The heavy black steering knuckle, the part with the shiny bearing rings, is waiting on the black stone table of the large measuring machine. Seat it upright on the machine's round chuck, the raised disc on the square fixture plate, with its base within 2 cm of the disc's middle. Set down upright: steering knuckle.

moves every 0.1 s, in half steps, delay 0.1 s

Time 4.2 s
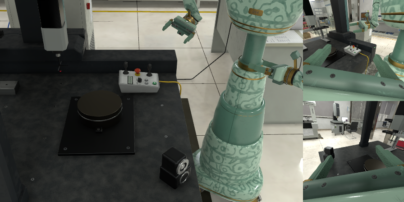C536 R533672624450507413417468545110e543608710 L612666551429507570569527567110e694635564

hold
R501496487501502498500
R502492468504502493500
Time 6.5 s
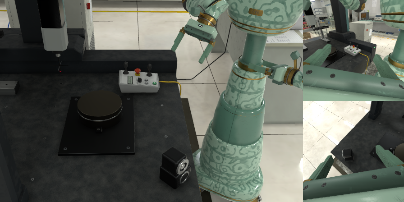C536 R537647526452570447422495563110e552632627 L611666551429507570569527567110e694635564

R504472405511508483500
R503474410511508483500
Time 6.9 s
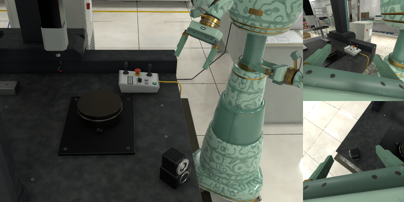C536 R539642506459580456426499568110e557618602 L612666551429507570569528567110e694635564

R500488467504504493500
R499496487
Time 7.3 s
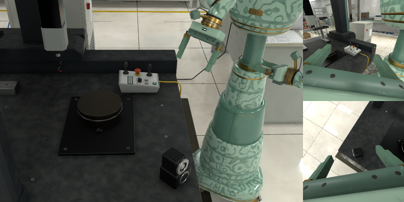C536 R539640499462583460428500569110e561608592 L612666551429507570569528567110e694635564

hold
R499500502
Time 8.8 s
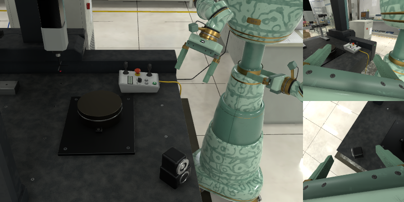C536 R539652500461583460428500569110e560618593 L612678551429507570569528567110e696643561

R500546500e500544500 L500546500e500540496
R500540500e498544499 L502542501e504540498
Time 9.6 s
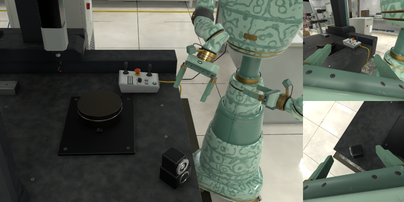C536 R539670500461583460428500569110e559638593 L612696551429507570569527567110e696660559

R500540500e498544499 L500540500e502542497
R499542502e498544499 L500540500e502540497
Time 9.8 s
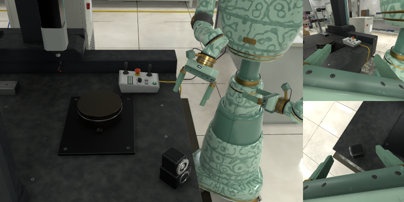C536 R539675499461583460428500569110e559642593 L612702551429507570569528567110e697665559

R499540502e498544499 L500540500e502540497
R502538501e497544498 L500538500e505540496
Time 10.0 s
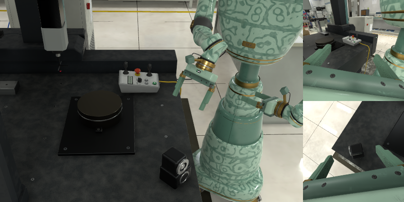C536 R539680500461583460428500569110e559647593 L612706551429507570569528567110e697669558

R502542501e497546498 L501542503e503542495
R500542500e497546498 L502542501e502542497
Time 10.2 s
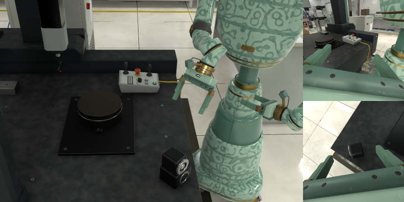C536 R539685500461583460428500569110e559652593 L611711551429507570569528567110e697674558

R500542500e497546498 L500540500e502542497
R500538500e497544498 L499538502e505540496
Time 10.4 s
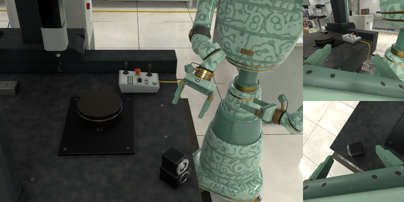C536 R539689499461583460428500569110e558657593 L612715551429507570569528567110e697678557

R502542501e497546498 L501542503e503540495
R502540501e497546498 L502542501e503540495
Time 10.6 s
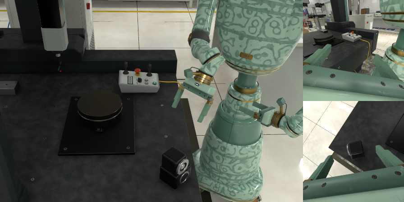C536 R539693499461583460428500569110e558662593 L611719551429507570569528567110e698682557

R499540502e497546498 L500540500e503540495
R499540502e497546498 L500540500e502540497
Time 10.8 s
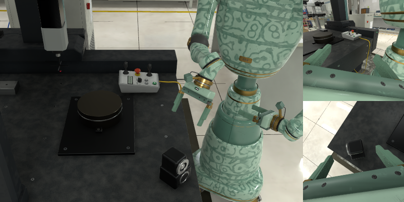C536 R539698499461583460428500569110e558667592 L612724551429507570569528567110e698687557

R502540501e495544497 L502540501e504540498
R502540501e495544497 L502540501e505540496
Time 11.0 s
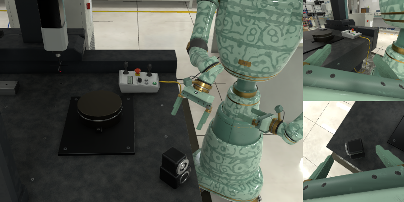C536 R539703500461583460428500569110e557672592 L612729551429507570569528567110e698691556

R500536500e495544497 L500536500e506540494
R500538500e495546497 L499536502e506540494
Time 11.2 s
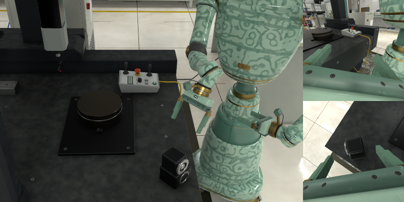C536 R539707500461583460428500569110e557677592 L612733551429507570569528567110e699695556

R499542502e495548497 L499540502e503540495
R499540502e495548497 L500540500e503540495
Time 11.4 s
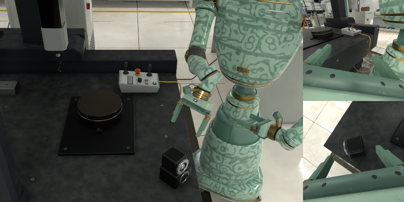C536 R539710499461583460428500569110e556682592 L612736551429507570569528567110e700700555

R500538500e493546496 L500540500e504540493
R502540501e493546496 L502540501e504540493
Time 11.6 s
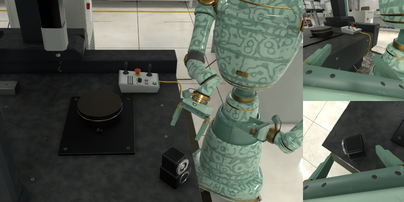C536 R539716500461583460428500569110e556687592 L611742551429507570569528567110e700704555

R502540501e495548497 L502540501e504540493
R500538500e493548496 L500538500e504540493
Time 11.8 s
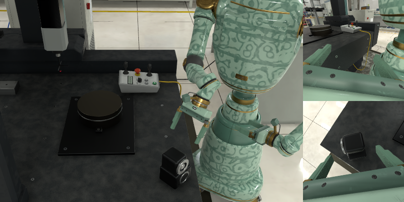C536 R539720500461583460428500569110e555692591 L612746551429507570569528567110e700708554

R500536500e492548495 L500538500e505540492
R500534500e490546494 L500534500e508538491
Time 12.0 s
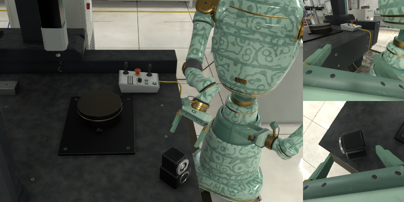C536 R539724499461583460428500569110e554698591 L612750551429507570569528567110e701713553

R501528503e487544494 L502528501e510536492
R501520503e491532496 L501520503e509526494
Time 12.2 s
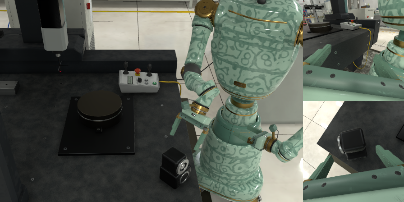C536 R539728499461583460428500569110e553703591 L612754551429507570569528567110e702717552

R500512500e497518498 L499512502e504514493
R500504500 L500506500e500504496
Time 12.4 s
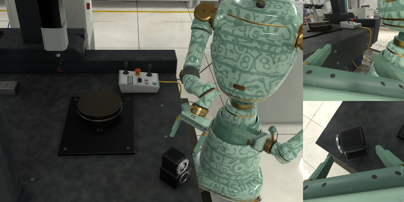C536 R539730499461583460428500569110e552707590 L612756551429507570569528567110e703720552

hold
hold
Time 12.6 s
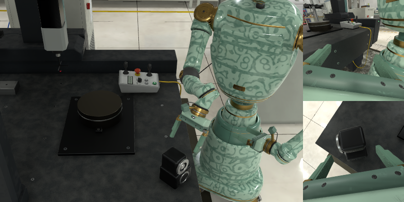C536 R539730499461583460428500569110e552707590 L612756551429507570569528567110e703720551

hold
R493518493
R483538482500498500500
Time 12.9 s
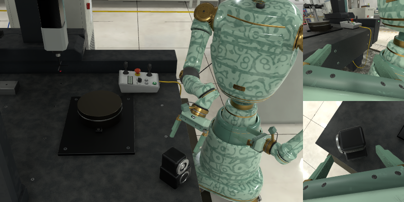C536 R539730499461583460428500569110e552707590 L612756551429507570569528567110e703720551

R474556474
R470566469500498500500
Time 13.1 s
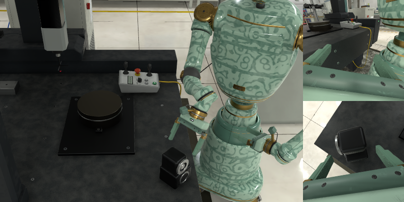C536 R538732498461583460428500569110e553707589 L612756551429507570569528567110e703720551

R472562470
R476552475
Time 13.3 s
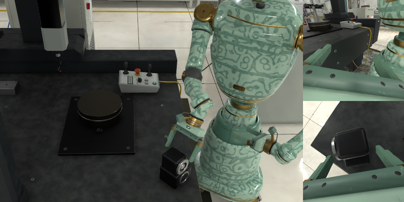C536 R534741494462583460427500568110e555706588 L612756551429507570569528567110e703720551

R482536484
R488524490499500502460
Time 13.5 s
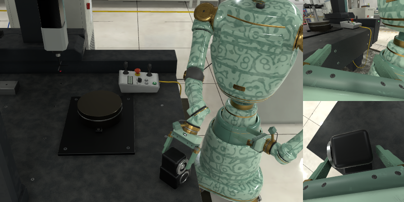C536 R531747491462583460427500568110e556704586 L612756551429507570569528567110e703720551

R493512493497500501460
R498506496498500499460
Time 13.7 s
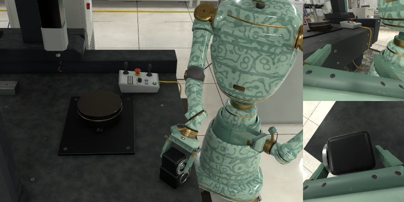C536 R530749490462583460427500568107e557703585 L612756551429507570569528567110e703720551

R498504499500500500490
R498504499500500500490
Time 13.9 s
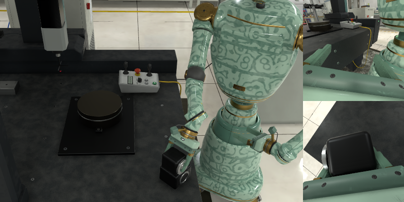C536 R530750490462583459427500568080e557703584 L612756551429507570569528567110e703720551

R498504499500500500490
hold
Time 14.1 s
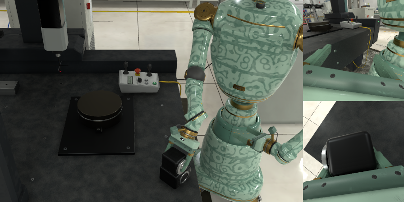C536 R530750490462583459427500568080e557703585 L612756551429507570569528567110e703720551

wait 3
R498494499
R498482499
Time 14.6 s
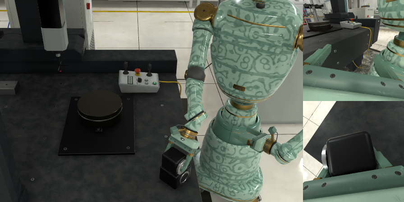C536 R530750490462583459427500568080e557703584 L612756551429507570569528567110e703720551

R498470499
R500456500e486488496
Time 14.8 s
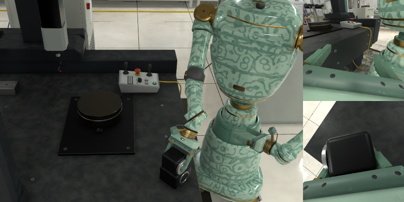C536 R530750490462583459427500568080e557704585 L611757550429507570569527567110e703720551

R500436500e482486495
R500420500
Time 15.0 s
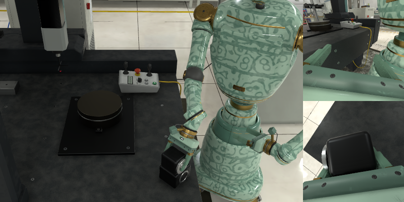C536 R529748490463584461427500569080e556703585 L611757550429507570569527567110e703720551

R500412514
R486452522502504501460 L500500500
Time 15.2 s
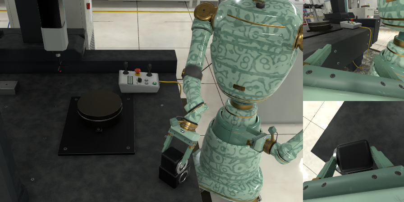C536 R529738490462583458427501568083e554702585 L612756551429507570569528567110e703720551

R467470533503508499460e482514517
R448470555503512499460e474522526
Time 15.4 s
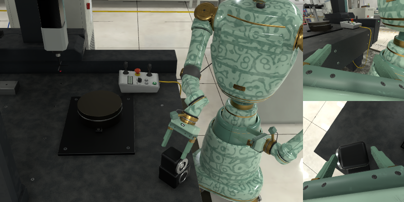C536 R528733492462583459428501569090e552702585 L612756551429507570569528567110e703720551

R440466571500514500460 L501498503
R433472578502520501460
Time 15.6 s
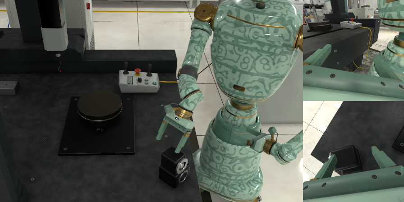C536 R521729499460583461431501572090e549704588 L611756551429507570569528567110e703720551

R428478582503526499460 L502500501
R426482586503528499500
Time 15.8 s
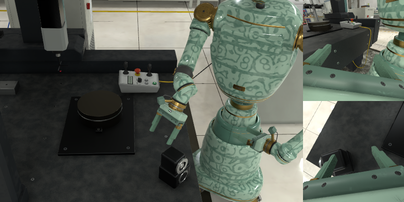C536 R514726507456583464437500578081e544707593 L612756551429507570569528567110e703720551

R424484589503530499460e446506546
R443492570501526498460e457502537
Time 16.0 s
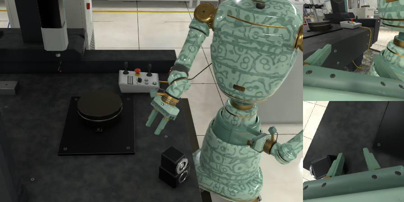C536 R508724513454583468443500582050e539708597 L612756551429507570569528567110e703720551

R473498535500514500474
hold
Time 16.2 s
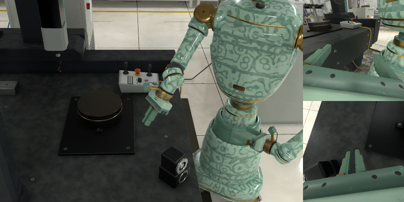C536 R500723522451583473452501588000e534709601 L611756551429507570569528567110e703720551

hold
R518500490501494498540
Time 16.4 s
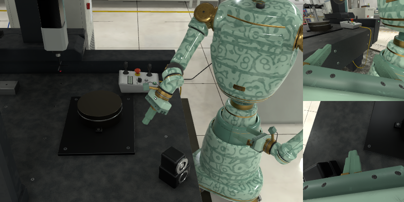C536 R500723522451583473453501588000e534709602 L612756551429507570569528567110e703720551

R540500475502488497540
R561504461503484495540
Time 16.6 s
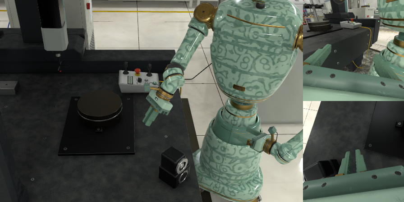C536 R503723521452583472450501587028e535709601 L611756551429507570569528567110e703720551

R575506453506480494540
R583508449507476493540e531486463
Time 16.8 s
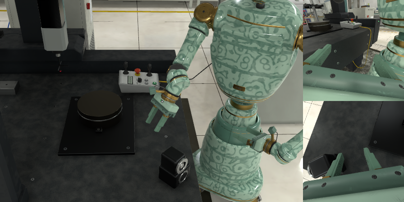C536 R508723517455584471446500584053e537708599 L612756551429507570569528567110e703720551

R587510446507476493531e534484462
R584512447505476492500e541484462
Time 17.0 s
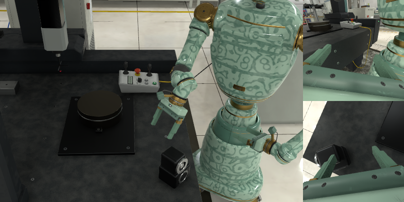C536 R519724510461587469437499578107e541707594 L612756551429507570569528567110e703720551

R582514450505476492500e543484466
R566512459503480495500
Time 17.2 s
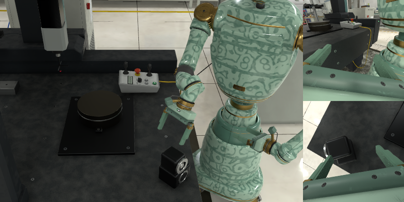C536 R528726504466588468431499572110e545705590 L612756551429507570569528567110e703720551

R547510471502486497500
R524504485
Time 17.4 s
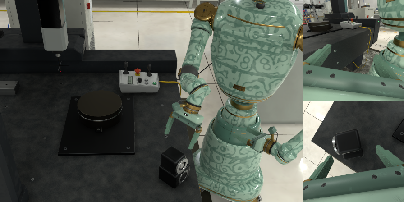C536 R535728500470589467426499567110e550703587 L612756551429507570569528567110e703720551

R508500495
hold
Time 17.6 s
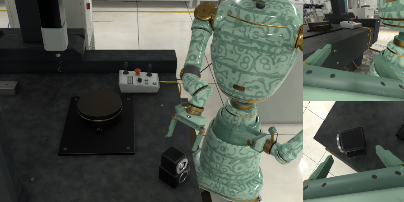C536 R537728499471590467425500566110e552702586 L612756551429507570569528567110e703720551

hold
R492518495500502500500
R484542485500504500500
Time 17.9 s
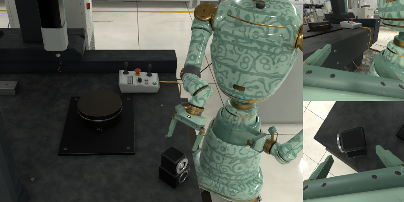C536 R537728499471590467425500566110e552703586 L612756551429507570569528567110e703720551

R479562477500506500500
R476570475500506500500
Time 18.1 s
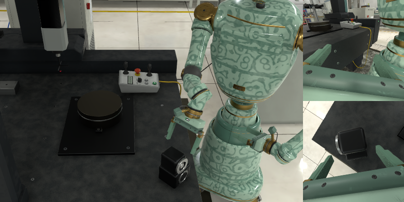C536 R535732497470590468426500567110e554702585 L612756551429507570569528567110e703720551

R476566478
R480556480
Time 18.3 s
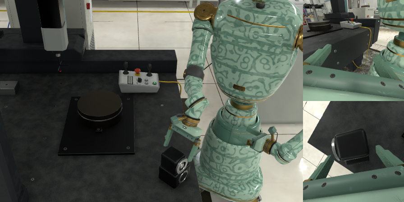C536 R534738495470590469427499568110e556701583 L612756551429507570569528567110e703720551

R486540484
R489524491497500501460
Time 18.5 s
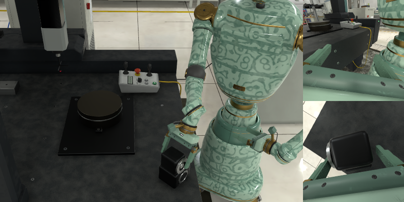C536 R531747492470590469427499569110e557699581 L612756551429507570569528567110e703720551

R493512496497500501460
R497506498500500500460
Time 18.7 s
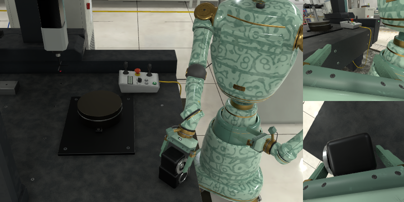C536 R530750491470590468427500569104e557697580 L612756551429507570569528567110e703720551

R498502499500500500460
R498500499502502501490
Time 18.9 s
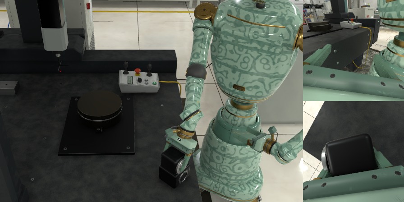C536 R530750491470590468427500569080e557697580 L612756551429507570569528567110e703720551

R497500501502502501490
R497500501502502501490
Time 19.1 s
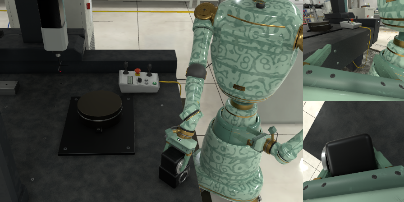C536 R530750491470590468427501569080e557697580 L612756551429507570569528567110e703720551

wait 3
R496500502498500496500
R493498507493500493500e485522519
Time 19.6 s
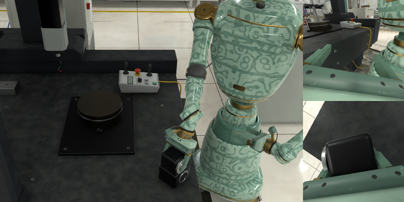C536 R530750491470590468427501569080e557697580 L612756551429507570569528567110e703720551

R488494511486500484500e481536530
R486494515481500478500e488544537
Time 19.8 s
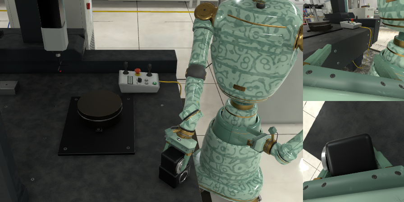C536 R529750491472590466427502568080e556699581 L612756551429507570569528567110e703720551

R482494517476500475500e500546538
R481494519475502472500e507544538
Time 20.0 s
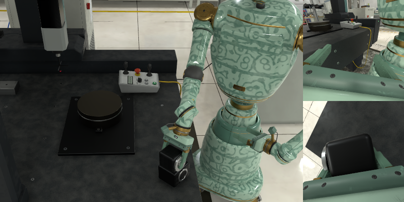C536 R528749493478589461427512568080e555703585 L612756551429507570569528567110e703720551

R480496520473502471500e512540534
R480498520473502471500e514532530
